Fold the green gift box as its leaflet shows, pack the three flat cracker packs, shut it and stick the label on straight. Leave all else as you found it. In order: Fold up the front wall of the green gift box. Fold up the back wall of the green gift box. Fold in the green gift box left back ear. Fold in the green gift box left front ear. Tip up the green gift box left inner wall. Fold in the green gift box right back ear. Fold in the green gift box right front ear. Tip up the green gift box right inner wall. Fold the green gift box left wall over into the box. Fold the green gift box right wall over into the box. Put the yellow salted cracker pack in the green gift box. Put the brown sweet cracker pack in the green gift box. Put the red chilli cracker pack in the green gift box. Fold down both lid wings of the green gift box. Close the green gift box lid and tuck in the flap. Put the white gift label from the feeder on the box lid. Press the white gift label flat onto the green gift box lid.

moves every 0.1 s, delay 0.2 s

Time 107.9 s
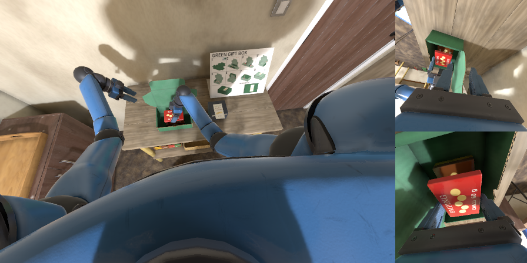C567 R461693360460592494513500401083e528641296 L413657370555583514474501596040e416622292 E484567

R500503500
hold
hold
hold
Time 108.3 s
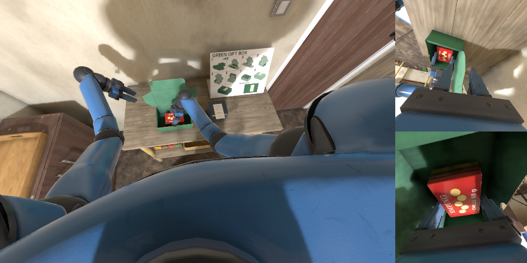C567 R461700360460591494514500401083e528641296 L413657370555583514474502596040e416622292 E484567

hold
hold
R502476500
R506454500500500501460
R522453499500500502460
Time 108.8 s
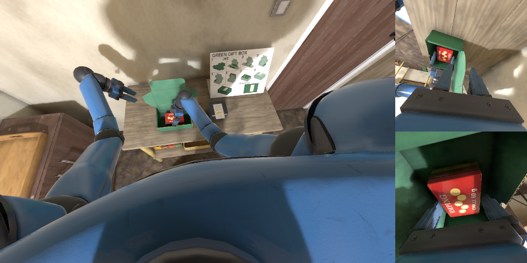C567 R461700360460591494514500401093e528641296 L413657370555583514474501596040e416622292 E484567

R539462498499500504460
R550469499498500505500
R555472500498500505462
R553474505499500505500
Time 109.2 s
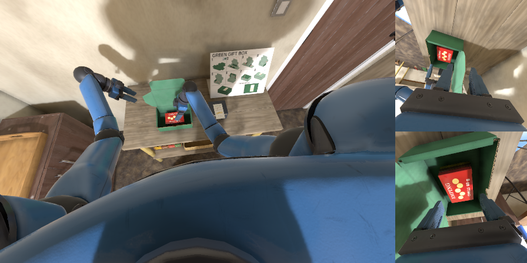C567 R471681360456590495513501401078e534644294 L413657370555582514474502596040e417622292 E484567

R548476513499499505500 L501501500
R539479526498499504500 L507509501501500501500
R531482540499500503500 L513516502
R525485551499500503500 L510513502
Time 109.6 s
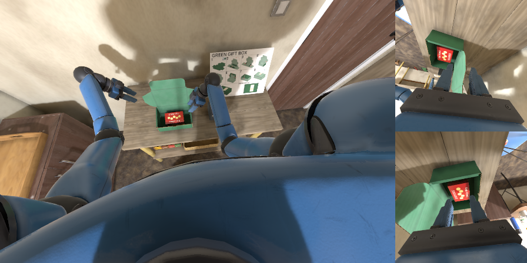C567 R493669363449586493513500401040e542645294 L413657370555583514474501596040e416623292 E484567

R520487553499500503500
R512492533
R504497510
hold
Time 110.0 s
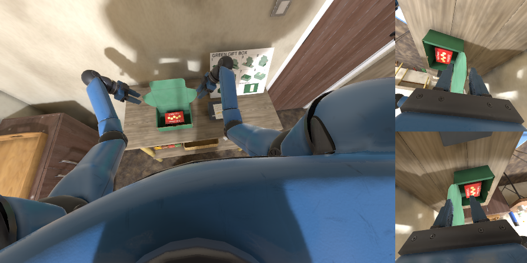C567 R504662383445583491513499401040e545636311 L416662371554583514474500597040e419625291 E484567

hold
hold
hold
R500501501
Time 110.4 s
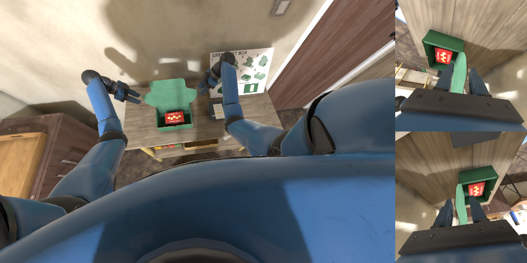C567 R506661386445583492513499401040e545635314 L417662371554583514474500597040e419625291 E484567

L500500501
L500499500
hold
hold
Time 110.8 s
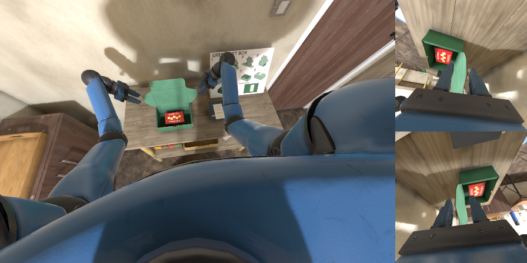C567 R506662386445583492513499401040e545635313 L416662371554583514474501597040e419624291 E484567

R500500500
R497505500500500500486 L503504501500500500486
R492513498 L509513502499499500500
R488518497 L512518503
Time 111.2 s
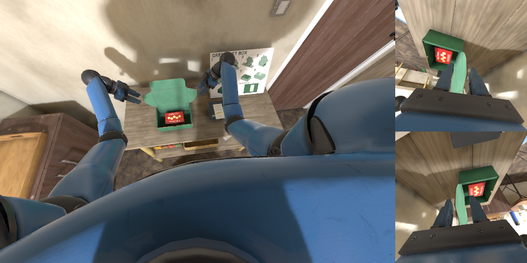C567 R506662386445583492513499401040e545635314 L416661371554583514474500597040e419625291 E484567

R487518497500501500500 L513519503500499500500
R490514498500501500468 L510515501500499500474
L504507500
R498503499
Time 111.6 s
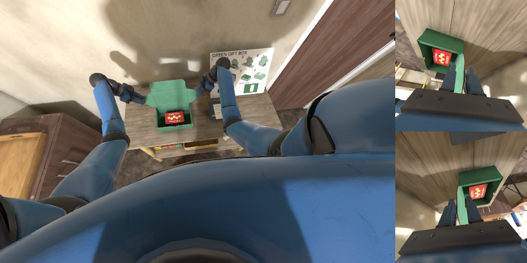C567 R501669385445583492513499401026e544636312 L421668372554583514473501596026e421626291 E484567

hold
R498502495499508499500 L502500497500492500500
R498502488499522499500 L504500492500479501500
R497502483500532499500 L507500487500471501500
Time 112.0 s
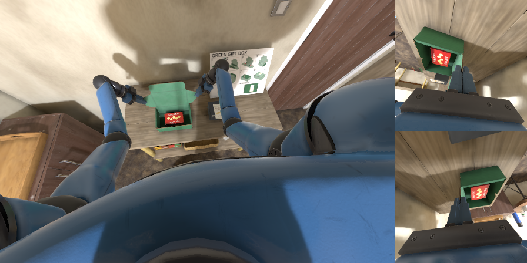C567 R500670385444583493512499401002e543636312 L422670372554583515472501596006e422626291 E484567

R496502481500535499500 L510500486500469500500
R493502483499535499500 L511500488500468500500
R491502485499535499500 L512500490500468500500
R490502487499535500500 L514500493500468500500
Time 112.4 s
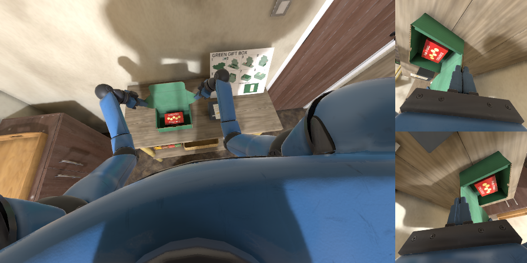C567 R499670379447583517469500405002e544645295 L424670368543583534437501578006e429638276 E484567

R488502488499535500500 L515500494500468500500
R487502490500535500500 L515500495500468500500
R486502492500535500500 L515500497500468500500
R485502494499535500500 L516500499500468500500
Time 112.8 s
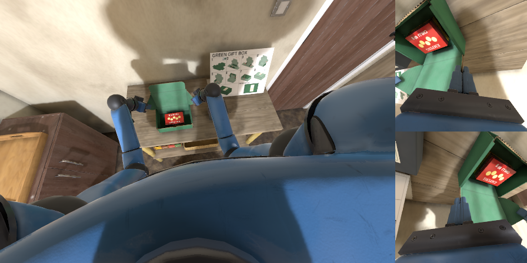C567 R495670373464583541425499434002e544649280 L430670364521584550408500539006e438646262 E484567

R484502497499535499500 L516500501500468500500
R488505495504527501500 L513503499505475500500
R496509491512513502500 L507507494513488501500
R502512487516503503500 L504510488517497502500
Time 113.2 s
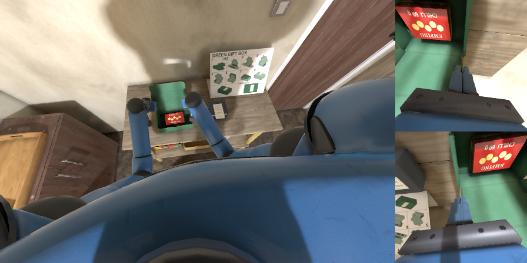C567 R489670370490583554402500482002e539649278 L436670363495584554400500490006e445648257 E484567

R503512486517501502500 L503511486518500503500
R502513488517501502500 L502512487519500503500
R502514491518500502500 L501513490519500502500
R502514492518500502500 L501515492519500502500
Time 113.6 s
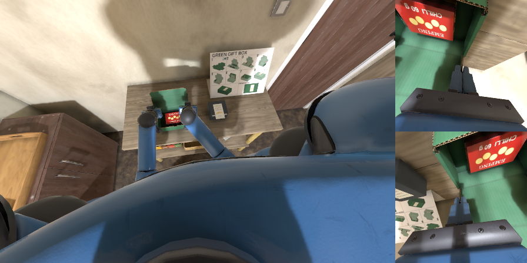C567 R488674365494568573400498494002e546651267 L438674359486569571402501480006e446651239 E484567

R501515492518500502500 L501515492519500503500
R501513493515500501500 L501514492516500503500
R500509495511500501500 L501511494512501502500
R500507497508501501500 L501508496509500501500
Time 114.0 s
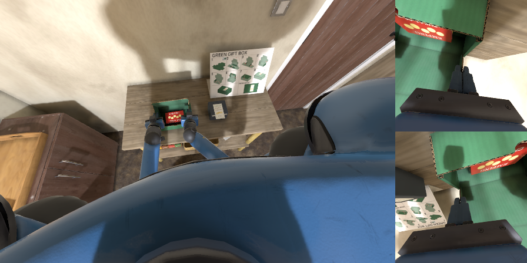C567 R489680361492543590400496493002e556651258 L438679355484544588402503480006e446650223 E484567

R500506498507500500500 L500508497508500501500
R500506498507500500500 L501508497508500501500
R500504499504500500500 L501506497
L501503498501501500500
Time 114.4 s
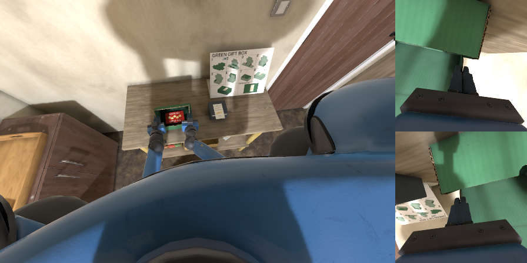C567 R489683359491528596400495492002e557650257 L439683353483529594402504481006e446650220 E484567

R500500500 L501502499
hold
L500502499500500500518
hold
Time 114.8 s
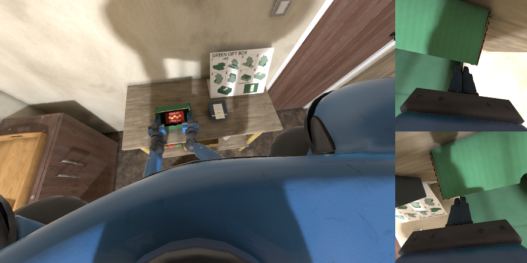C567 R489685359490524597401495491002e557650257 L439684353484524596402505482006e446650219 E484567

hold
hold
hold
hold
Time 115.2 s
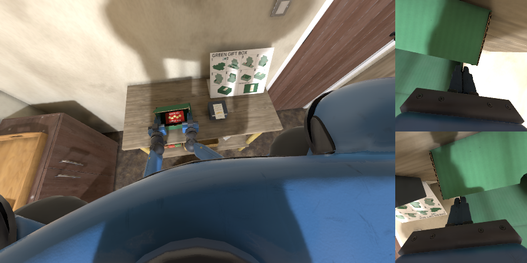C567 R489685359491524597400495492002e557650257 L439684353484524596402505482008e446650219 E484567

L500499499
L502495485499500501500
L505489468498501502530
L503487470497503504500
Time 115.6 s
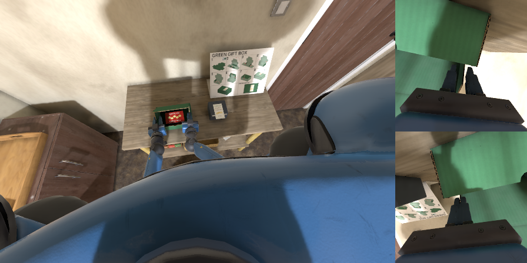C567 R489685359490525596400495491002e557650257 L439684352484524596402505482024e446650219 E484567

L500486484496505505500
L499487493495506506500
L499488495495506507500
L499488495495506507500
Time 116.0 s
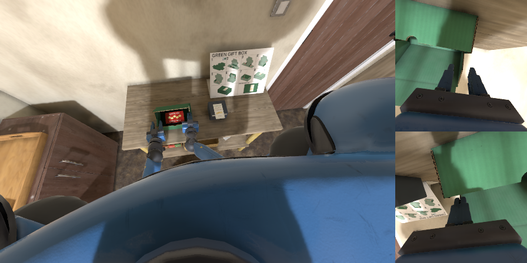C567 R489685359491525596400495492002e557651258 L440679342486528595401499486042e445647208 E484567

L499488494495506507500
L499487493495507507500
L498481492492510511500
L497474491489514515500
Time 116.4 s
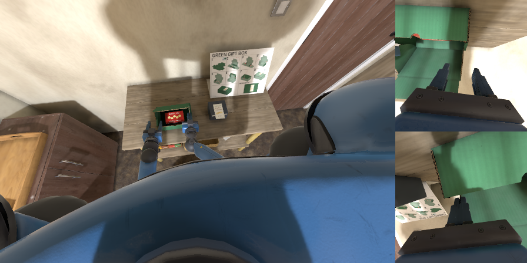C567 R489685359491525596400495492002e557650257 L440674339492534594401488496054e447646204 E484567

L497471490487516516500
L499469492485518519500
L501466494483521522500
L506469502482522524500
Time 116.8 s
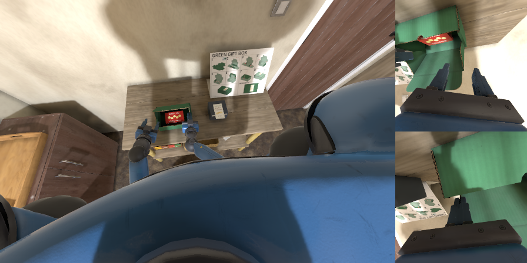C567 R489685359491525596400495492002e557651257 L439663334501548588407469518054e451646205 E484567

L515475514481522525500
L525481527480522525500
L532487538480522524500
R500500500501500500500 L536490542482521523500
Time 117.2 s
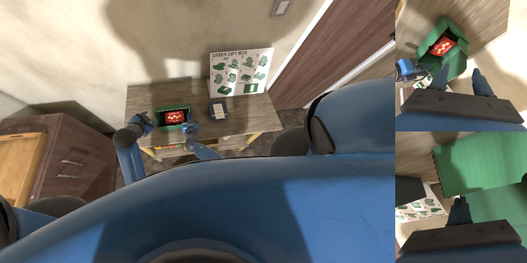C567 R489685359491525596400495492002e557650258 L442650335507571571434450556054e447651227 E484567

L537492541483519521500
L536499536487515516500
L533510528493508508500
L524519512498503503500
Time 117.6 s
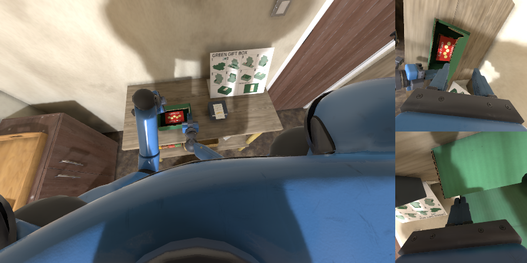C567 R489685359491525596400495492002e558650257 L458646352497588547475454585054e451645264 E484567

L512521492
L504523481
L502525483
L501529490
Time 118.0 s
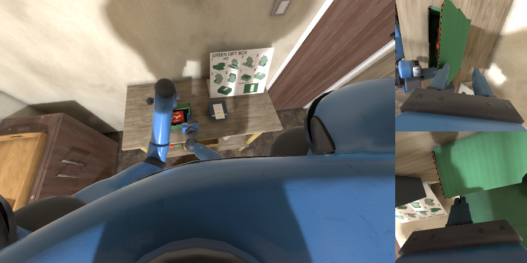C567 R489685359490524596400495491002e557650257 L468652358493591541486458590054e455643269 E484567

L500531499
L499529506
L497524512
L497518515
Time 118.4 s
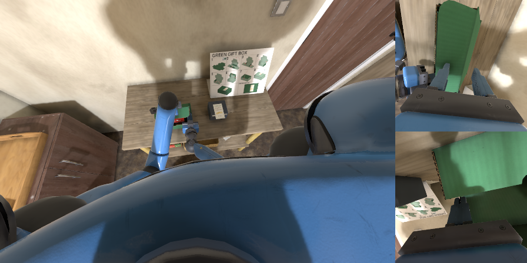C567 R489685359491524597400495492002e558650257 L469663354493590542486457589053e454646261 E484567

L496512517
L497506509
L500498494
L502491484
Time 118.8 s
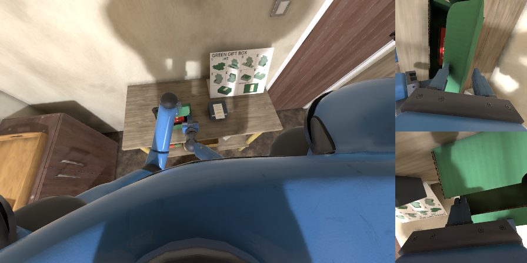C567 R489685359491525596400495492002e557651258 L468670360493591541486458590055e454646264 E484567

L502486483
L502488488
hold
L500499500
